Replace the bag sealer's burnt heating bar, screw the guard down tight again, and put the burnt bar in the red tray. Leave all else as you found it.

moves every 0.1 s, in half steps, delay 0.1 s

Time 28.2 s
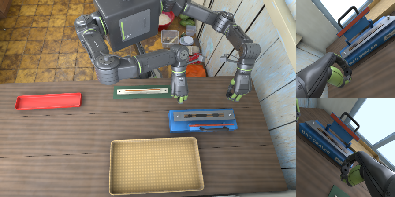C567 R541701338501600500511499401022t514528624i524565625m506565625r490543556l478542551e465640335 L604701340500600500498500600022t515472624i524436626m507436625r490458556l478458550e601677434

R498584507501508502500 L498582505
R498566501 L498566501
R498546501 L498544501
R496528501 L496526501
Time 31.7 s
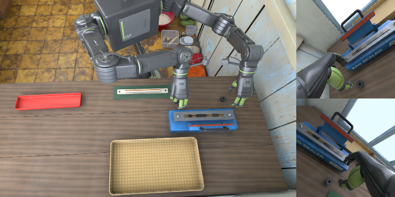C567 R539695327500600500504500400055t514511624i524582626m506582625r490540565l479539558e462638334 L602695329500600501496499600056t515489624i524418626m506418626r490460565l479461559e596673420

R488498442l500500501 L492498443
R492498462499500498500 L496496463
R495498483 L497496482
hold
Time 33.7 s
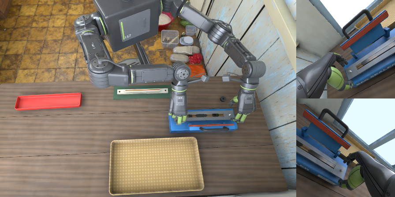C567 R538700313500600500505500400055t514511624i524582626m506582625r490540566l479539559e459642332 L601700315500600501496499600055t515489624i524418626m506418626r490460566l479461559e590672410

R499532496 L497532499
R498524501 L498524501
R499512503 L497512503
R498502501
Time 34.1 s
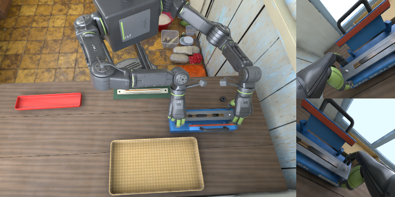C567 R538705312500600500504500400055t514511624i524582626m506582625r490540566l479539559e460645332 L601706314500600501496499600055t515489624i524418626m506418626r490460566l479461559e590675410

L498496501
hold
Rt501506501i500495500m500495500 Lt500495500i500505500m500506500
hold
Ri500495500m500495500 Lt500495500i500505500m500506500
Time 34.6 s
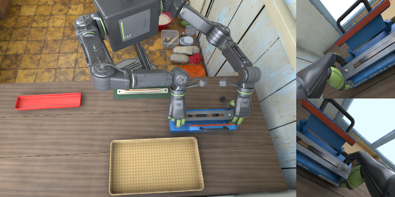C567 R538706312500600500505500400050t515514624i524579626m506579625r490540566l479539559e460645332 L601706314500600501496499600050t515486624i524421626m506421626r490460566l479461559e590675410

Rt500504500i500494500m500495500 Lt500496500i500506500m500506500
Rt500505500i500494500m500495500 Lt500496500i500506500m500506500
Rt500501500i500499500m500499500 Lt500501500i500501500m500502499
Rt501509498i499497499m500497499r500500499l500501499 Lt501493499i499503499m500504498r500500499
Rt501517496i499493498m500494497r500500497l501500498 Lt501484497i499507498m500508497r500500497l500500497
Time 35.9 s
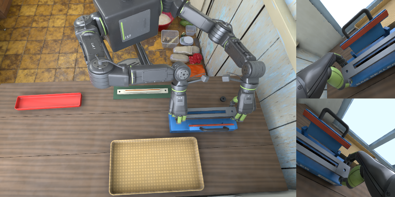C567 R538697314500600500505500400041t515519624i524574625m506575625r491540559l479540553e459641332 L601697317500600501496499600041t515482624i524426625m506426626r490460559l479460554e591671411

R509502587 L508502585498500501500l500499498
R511518597t502520496r500501498l500501499 L509518598
R508530590 L508530591r499499499
R504554563 L503554561
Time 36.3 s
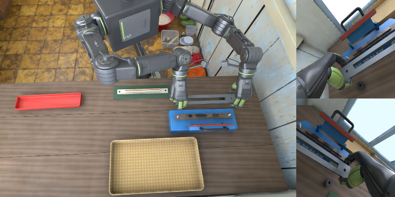C567 R540699333500600499505499400041t515519624i524574625m506574625r490541557l478541552e464639335 L604698335500600499496501600041t515482624i524426625m506426626r490459557l478459552e599675427

R500574532r500502499l500501499 L500576532
R500574511 L498574512r500499499l500499499
R499558503 L497558503e499516513
R498538501 L496538501
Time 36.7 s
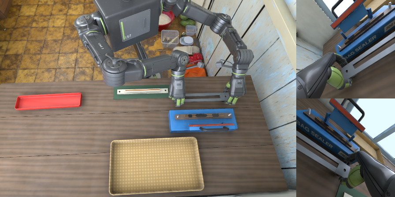C567 R540714339500600500504500400041t515519624i524574625m506574625r490543556l478542551e469646336 L604714341500600500496500600041t515482624i524426625m506426626r490458556l478458551e601683438

R498522501 L496522501500498500500
R498510501
L497500499
R498500501
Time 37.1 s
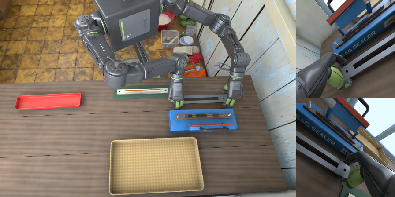C567 R540718339500600500504500400041t515519624i524574625m506574625r490543556l478542551e470650336 L604718341500600500495500600041t514482624i524426625m506426626r490458556l478458551e601684439

L498500501
hold
R498498501
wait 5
R498498501
hold
Rt501519496 Lt503481496i499510498r500499500
Rt501509499i500495500m500495499 Lt501491499i499505500m500505499
R498500501t500499500i500501500m500501500 Lt500501500i500499500m500499500r500501500
Rt500498500i500502500m500502500 Lt500502500i500498500m500498500r500501500
Rt500496500i500504500m500505500 Lt500504500i500496500m500496500
R498484501t500496500i500505500m500505500r500499502l500499502 L498486501t500504500i500495500m500494500r500501502l500501502
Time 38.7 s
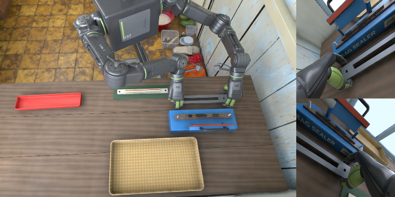C567 R540718339500600500505500400046t515516624i524577626m506577625r490543556l478542551e470650336 L604719341500600500495500600046t514484624i524424625m506423626r490458556l478458550e600684439

R498460501r500499504l500499503 L498462501m500496500r500501503l500501503
R478444509t500499500r500497505l500499504 L496434501t501501500r500501507l501502506
R448444521498500501500r500499506l501498505 L496414500r500501506l501501503
R423458528496500500500r500500504l501498504 L481410490l500500502
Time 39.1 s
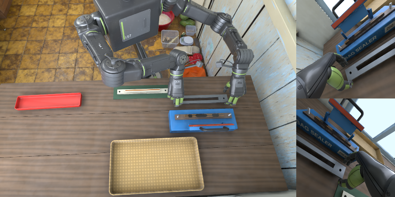C567 R536709341500600499505499400053t515513624i524580625m506581625r490540561l478540555e466643335 L604706341500600500495500600053t515487624i524420625m506419626r490460562l479460556e601680437

R406482533496500500500r500501503l500500502 L460420475497500499500r500500502l500500502
R399498538r500500502l500500502 L441444459r500500502
R395502539496500501500r500500502e455460496 L427472447497500499500r500500502
R398502541496500500500e463434510 L419492442496500500500l500500502
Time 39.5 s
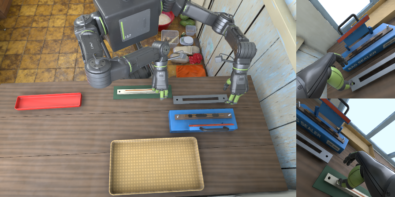C567 R515707349501600496505496400053t515513624i524580625m506581625r490541565l478540559e455638332 L593695333500600498495502600053t515487624i524420625m506419626r490460565l478460557e599676427

R401500539r500500501e465450510 L418496444
R416500533498502501500l501500501e472470505 L418496446496500500500
R438502523e484470509 L420498446496500500500l501501501
R464502512499500503500e496474512 L435500457496500500500
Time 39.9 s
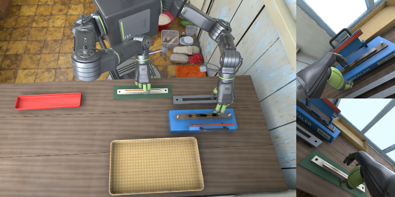C567 R498707355501600494504494400053t515513624i524580625m506581625r490541566l479539559e449630333 L578694322501600496495504600053t515487624i524420625m506419626r490460566l478460559e594676417

R485500506 L453498469
L476498484498500501500
L490496496
hold
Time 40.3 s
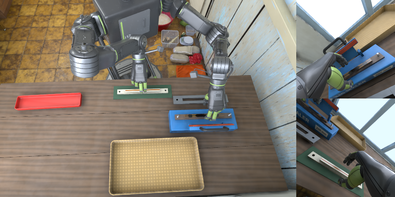C567 R495707356500600494504494400053t515513624i524580625m506581625r490541566l479539560e449627334 L569694316500600494495506600053t515487624i524420625m506419626r490460566l479461560e589676410

R499498503 L498498501
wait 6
R501498502
hold
hold
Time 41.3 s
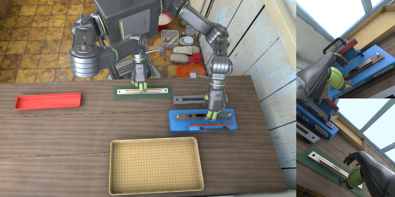C567 R495707356500600494504494400053t515513624i524580625m506581625r490541566l479539560e449627334 L569695316500600494496506600053t515487624i524420625m506419626r490460566l479461560e589676410

Rt500501500i500499500m500499500 Lt500499500i500501500m500502500
Rt500512500i500488500m500488500 Lt500488500i500512500m500512500
R498500501 Lt500494500i500503500m500503499l500500499
R497508499t500505499i500498499m500498499 L497508499t500497500i500503500m500504499l500499500
R497516497t500502500i500497500m500497500 L499518496t500497500i500505500m500505500l500500501
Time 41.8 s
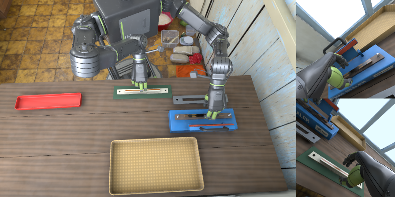C567 R496707356500600494504494400035t515522625i524571626m506572625r490541566l479539560e449627334 L569695316500600494496506600038t515480624i524427626m506427626r490460566l479461560e589676410

R498522494t500503499i500496499m500497499 L499524496i500505500m500505500l500500501
R498524494t501511498i499491499m500492499r500500497l500500498 L499524496t500496500i500505500m500504500
R499524498t500502500i500499500m500499500r500499500l500499500 L497524499t500497499m500502499l500500499
R499522498t500507499i500497500m500497499r500500499l500500499 L497522499t501489498i499506499m500506499r500500498l500500498
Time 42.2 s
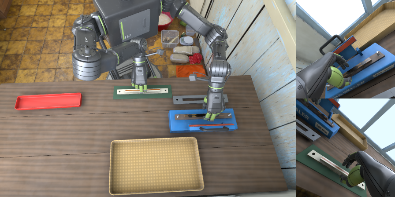C567 R495712355500600494504494400025t515527623i524567625m506568624r490541565l479539559e450630333 L569700315500600494496506600032t515477624i524430626m506431625r490460566l479461560e589678410

R497522499t499496501i500503501m500502501r500500502l500500501 L498522501t500497500i500502500m500501500r499500500l500500499
R498520501r500500501 L498520501t500492498i499505499m500504499r500499499l500500499
R500516500 L500516500t499504501i500497500m500497501r500500501l500500501
R500512500 L501514502r500500501
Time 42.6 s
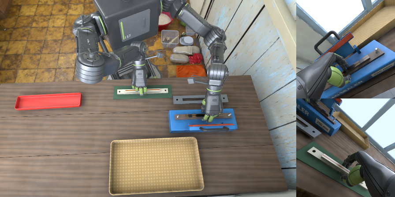C567 R495717354500600494504494400025t515527624i523567625m506568625r490540566l479539559e452633332 L569704314500600494496506600021t515471623i523435625m506434624r490460565l479461559e588681411

R498510501 L499514503m500496502
L499514503m500495503
Lm500494503
Rt501499501
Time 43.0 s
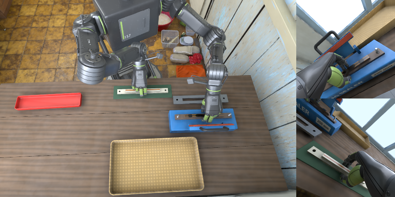C567 R495718354500600494504494400028t515526624i523569626m506569625r490540566l479539560e452634332 L569705314501600493496507600026t515474624i523431625m506435623r490460566l478461560e588682411

Ri501499500 Lm500493504
Rm500499500
R500504500t501504501 L501512502t500495500i500505500m501500503
R499496498t501504499i499496499m500497499 L500504500i500511500m500507502
R499488496t502518494i498489497m499490496r500500498l500500498 L501496497t500495500e500488496
R499488498t504532486i497482494m499483493r500500497 L499496498t500496500i500505500m500504500
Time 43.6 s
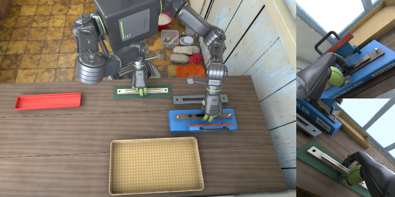C567 R495718354500600494504494400025t515528625i524568626m506568625r490540566l479539560e452634332 L569704314501600493496507600020t515471624i523436625m506436625r490460566l478461560e588681411

Rt504534484i498483494m499484493l501500497 Lt500496500i500498500m500501500
R499496503r500500497 L498498505500500500500t500496500
Rt504532484i498484495m500485494r500500497l501501498 Lt502484495i499510497m500508497r500500499l501500499
Rt505533482i498483494m500484493r500500497l500500498 Lt504470486i497519493m499517492r500500497l501500497
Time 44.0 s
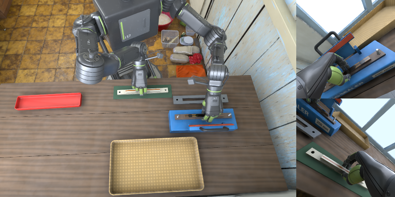C567 R495717354500600494504494400008t516538622i523561624m506561623r490540562l479539556e451633332 L569704314501600494496506600013t515466624i524438626m506438626r490460566l478461560e588680410

Rt505533482i497481493m499482492r500500497l500500498 Lt505465480i496523491m499521489
Rt505535481i497479492m498481491r500500497l500500498 Lt504468483i496519492m499518491r500500497l501500497
Rt505536479i497479491m498480490l500501498 Lt505470485i498518493r500500497l501500498
Lt506472487m503516492l500500498
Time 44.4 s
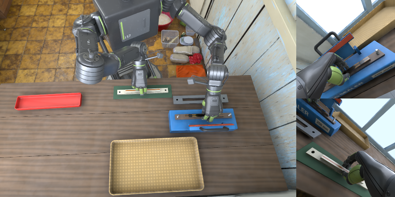C567 R495717354500600494504494400008t516538622i523560625m507561624r491540559l479540554e451633332 L569704313500600494496506600008t513463623i521441625m503441625r490460563l479461557e588680410

Rt505537478r499501498l500501498 Lt504476489i499516494m498515493r500500497l500500498
Lt501480492i498513496m497512495l500500498
Rt505537479m505482491r500501499l500501499 L499498503t501485494i498511496m497510495r500499497l500499498
Rt505536479m505483491r500502499l500501499 Lt501489496i499509497m499508496l500499498
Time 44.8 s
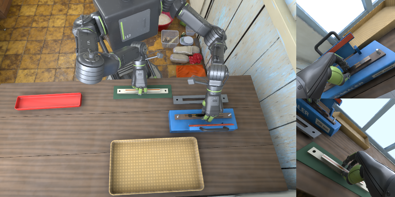C567 R495716354500600494504494400007t516537623i525560625m501559623r490541557l478541552e451633332 L569704313500600494496506600008t515464623i524441626m507440625r490460559l479461554e588680410

R498494501t504535481i496481492m502483492 L500494500t500491497i499508497m499507497r500499498
R501488502t501533482i495482492m496485493 L500488500t501488496m500508497r500499499l500499499
R501480502t501531484i495484493m496486493 L498478501t501483494i498510497m499509496l500499499
R498474501t501529486i496485494m498486493 L498468501t502480493i498510497m499510496r499499499
